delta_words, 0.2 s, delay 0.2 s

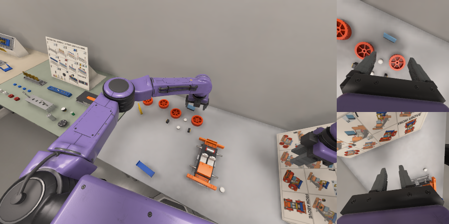R 462 460 156, 0 100 0, -57 0 -82, 34. L 156 563 485, 6 96 26, 97 0 -22, 88. Base. Camera 1522, 0 79 62, 100 0 0

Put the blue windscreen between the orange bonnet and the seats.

R right 0 L left 7 down 39 away 63 tipaway 4 cw 17 tipright 2 B500500500
